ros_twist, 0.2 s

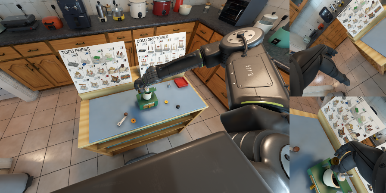R 512 -108 973, -2 -1 -100, 88 48 -2, 30, tips 12 18 105, 20 60 106, 5 60 106, -8 33 55, -18 33 49. L 325 488 1186, 0 0 -100, -100 0 0, 81, tips 13 10 103, 18 -89 104, 3 -89 105, -11 -90 102, -24 -88 86. Base. Head -17 54. Camera 122 -21 1464, 56 -17 -81, -29 -96 0

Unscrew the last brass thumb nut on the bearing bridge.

right_twist: {linear: {x: 0.001, y: 0.000, z: 0.002}, angular: {x: 0.01, y: -0.03, z: -1.99}}
right_gripper: {position: 0.030}
right_thumb: {thumb_x: 0.000, thumb_y: 0.000, thumb_z: 0.000}
right_index: {index_x: 0.000, index_y: 0.000, index_z: 0.000}
right_middle: {middle_x: 0.000, middle_y: 0.000, middle_z: 0.000}
right_ring: {ring_x: 0.000, ring_y: 0.000, ring_z: 0.000}
right_little: {little_x: 0.000, little_y: 0.000, little_z: 0.000}
left_twist: {linear: {x: 0.000, y: 0.000, z: 0.000}, angular: {x: 0.00, y: 0.00, z: 0.00}}
left_gripper: {position: 0.081}
left_thumb: {thumb_x: 0.000, thumb_y: 0.000, thumb_z: 0.000}
left_index: {index_x: 0.000, index_y: 0.000, index_z: 0.000}
left_middle: {middle_x: 0.000, middle_y: 0.000, middle_z: 0.000}
left_ring: {ring_x: 0.000, ring_y: 0.000, ring_z: 0.000}
left_little: {little_x: 0.000, little_y: 0.000, little_z: 0.000}
cmd_vel: {linear: {x: 0.000, y: 0.000}, angular: {z: 0.00}}
head: {pan: 0.00, tilt: 0.00}
